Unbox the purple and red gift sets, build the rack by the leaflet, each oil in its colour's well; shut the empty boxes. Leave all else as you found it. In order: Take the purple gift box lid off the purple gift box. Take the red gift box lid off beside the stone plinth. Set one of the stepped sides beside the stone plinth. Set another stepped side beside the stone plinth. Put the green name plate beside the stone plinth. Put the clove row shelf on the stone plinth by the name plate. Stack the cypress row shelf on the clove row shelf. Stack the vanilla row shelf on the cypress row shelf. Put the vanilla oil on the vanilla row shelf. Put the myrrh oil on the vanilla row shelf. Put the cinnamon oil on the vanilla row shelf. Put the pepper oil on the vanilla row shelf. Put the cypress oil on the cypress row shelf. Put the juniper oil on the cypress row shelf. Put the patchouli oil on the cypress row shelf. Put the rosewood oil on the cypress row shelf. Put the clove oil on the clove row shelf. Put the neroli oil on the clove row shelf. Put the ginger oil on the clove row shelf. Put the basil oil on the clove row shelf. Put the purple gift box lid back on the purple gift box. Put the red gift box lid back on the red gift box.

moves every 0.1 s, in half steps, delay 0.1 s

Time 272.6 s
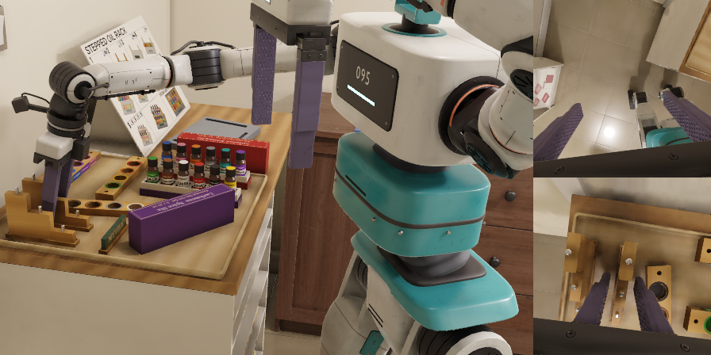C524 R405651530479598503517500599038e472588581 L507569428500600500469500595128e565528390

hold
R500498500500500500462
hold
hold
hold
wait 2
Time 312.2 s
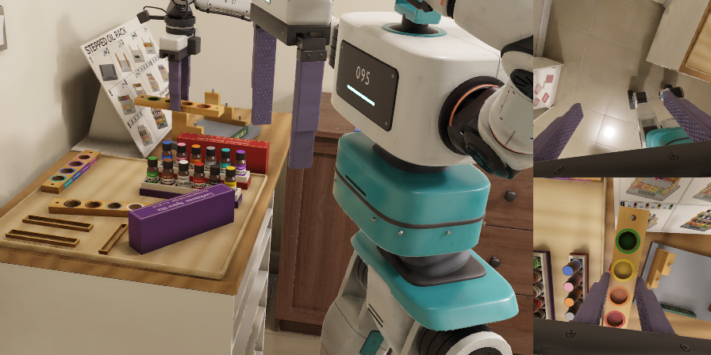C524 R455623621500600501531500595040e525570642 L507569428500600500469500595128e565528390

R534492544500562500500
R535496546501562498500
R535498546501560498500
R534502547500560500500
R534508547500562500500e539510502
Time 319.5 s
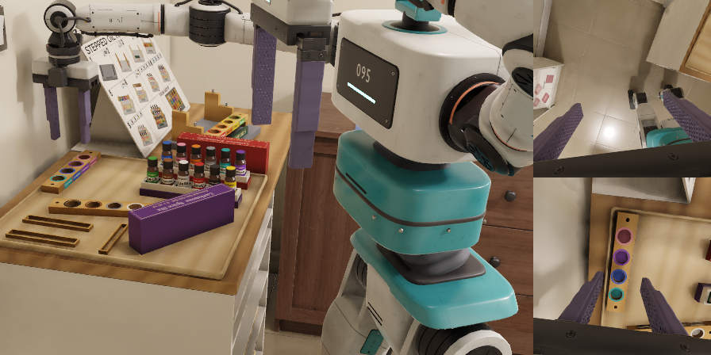C524 R399635588500600500598500480060e473568594 L507569428500600500469500595128e565528390

R499512504
R498528506500498500500
R498546506
R498558503
R500558503502498501500
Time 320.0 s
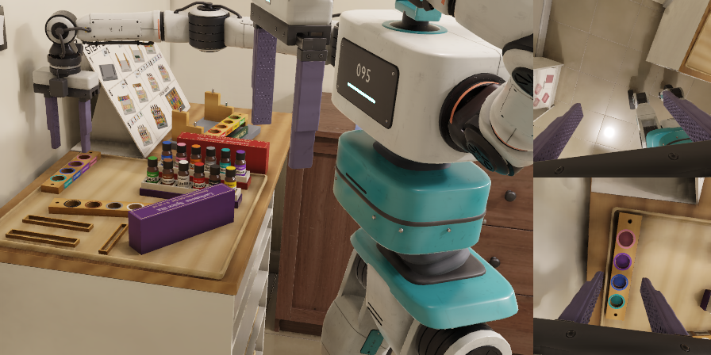C524 R398643589500600500598500481060e473570594 L507569428500600500469500595128e565528390

R500550500
R499538502
R498526499
R500514500
hold
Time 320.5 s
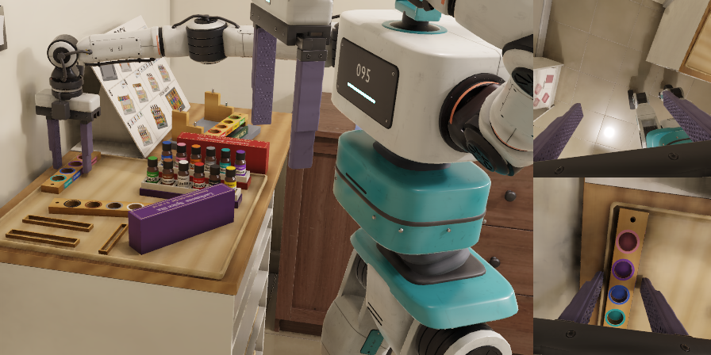C524 R398654589500600501598500482060e473576592 L507569428500600500469500595128e565528390

hold
R500500500500500500466
hold
hold
hold
hold
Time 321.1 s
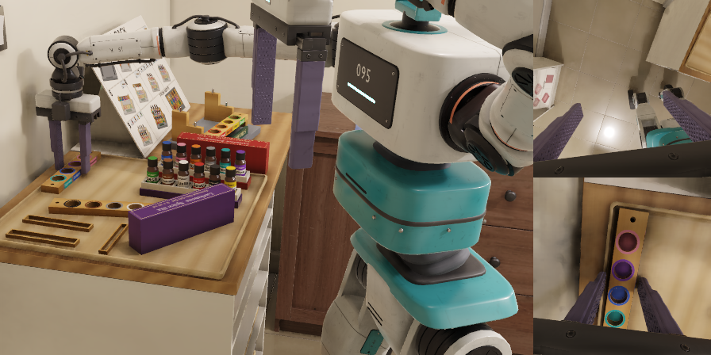C524 R398654589500600501598500482041e473577593 L507569428500600500469500595128e565528390

hold
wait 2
R501482498
R504464498
R522442494
R542430492
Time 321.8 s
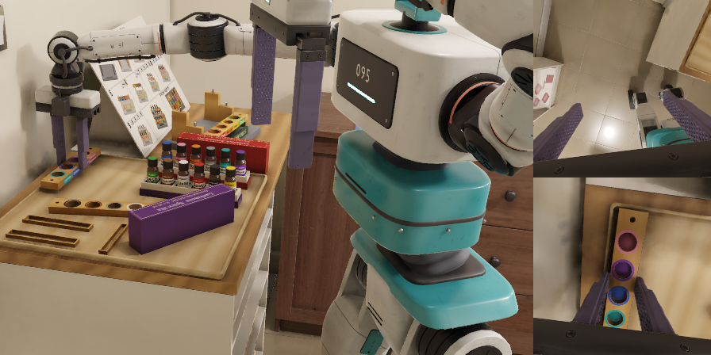C524 R398650589500600501598501482039e473575595 L507569428500600500469500595128e565528390

R558424494
R568424497
R571426510
R569430526
R562448544
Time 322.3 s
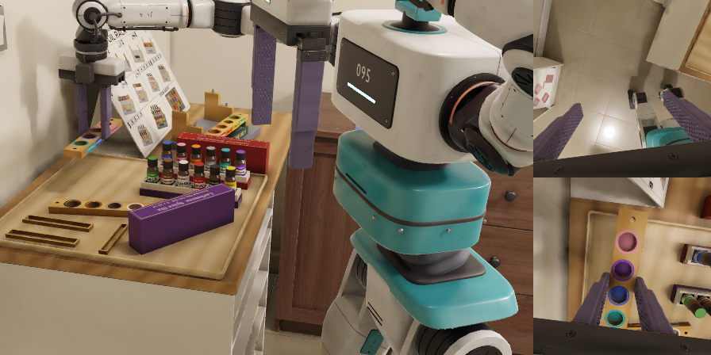C524 R414630589499600501598502482039e485566615 L507569428500600500469500595128e565528389

R555468556
R540484549
R523492536498500499500
R509498517
hold
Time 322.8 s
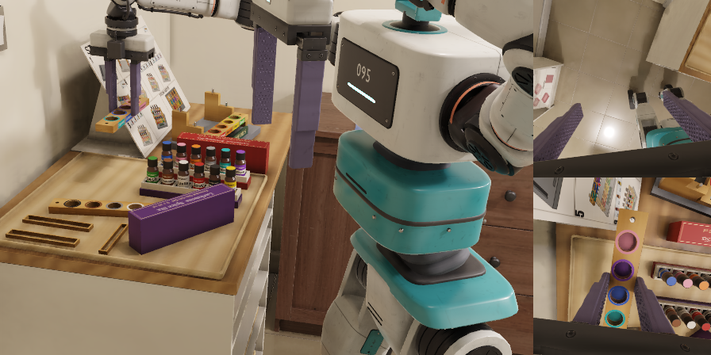C524 R426622601499600500598501482039e496565627 L507569429500600500469500595128e565528390

R500500500
hold
B500500499
B500500491
B500500476
R500500503 L499500502 B500500459
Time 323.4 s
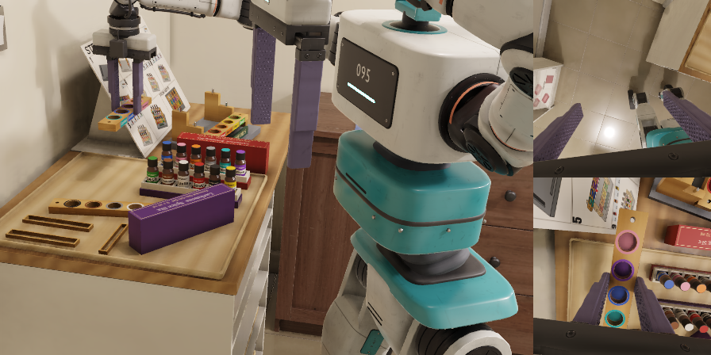C524 R427622603500600501598500481039e498565628 L506569429500600500470500595128e564528390

B500500445
R502500504 B500500437
L499500502 B500500435
R500500500500502500500 B500500438
B500500446
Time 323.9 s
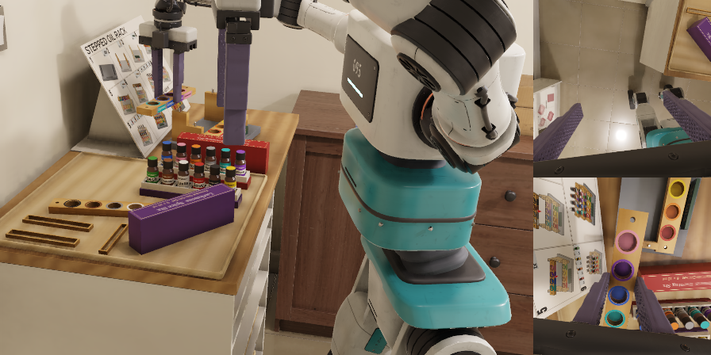C524 R449622632500600500592501461039e523565642 L490569446500600500490500600128e539528395

L501500498 B500500458
R500498497 B500500474
B500500490
R498498496501498498500 L501500496
hold
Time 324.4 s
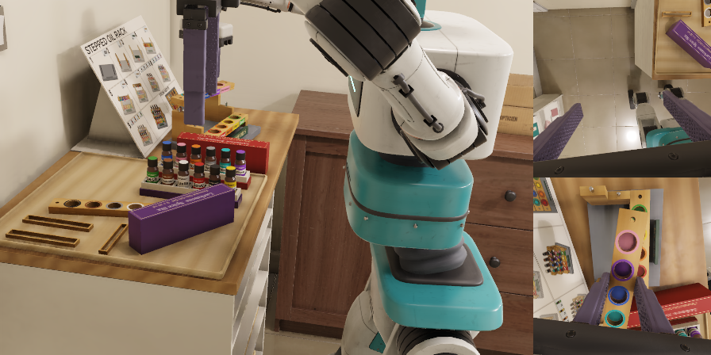C524 R466622648499600500585501448039e541565648 L482569458500600500504500600128e523528401

L500500500
hold
hold
hold
R502500501
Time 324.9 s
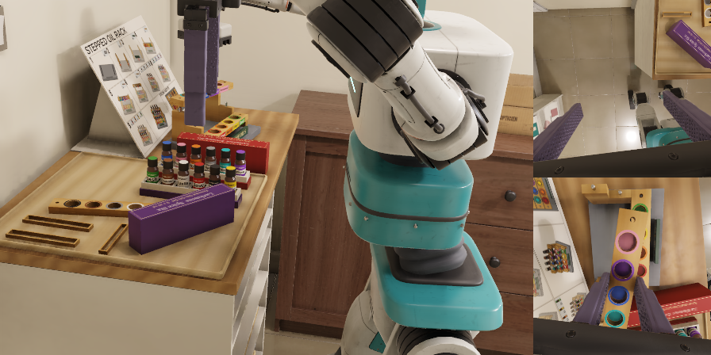C524 R466622648500600501586500449039e540565648 L482569458500600500503500600128e523528401

R506500512500494500500
R510502526500488500500
R519514540500484500500
R523528548500480500500
R519538540500484500500
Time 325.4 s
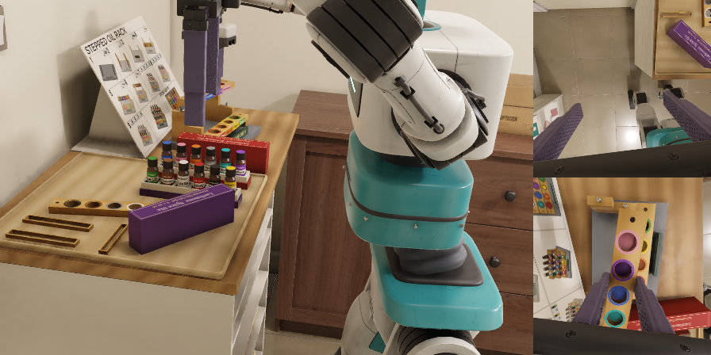C524 R469624655500600501591500458039e542566649 L482569458500600500503500600128e523528401

R513540525501490498500
R506534515501494498500
R502526507500496500500
R502514501
hold
